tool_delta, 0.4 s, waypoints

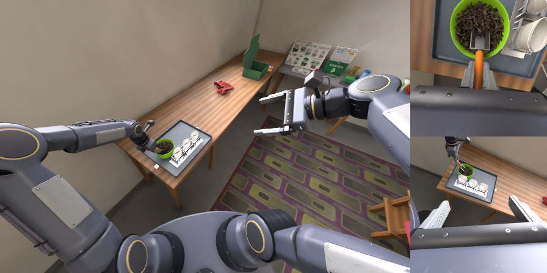R 185 285 336, -69 59 42, 27 -33 91, 110. L -268 615 428, 11 97 20, 89 0 -46, 13. Base. Camera 718, 1 76 65, 100 -2 0

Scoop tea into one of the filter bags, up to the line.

R500500500500500500500 L497499524500533500487 B500500500
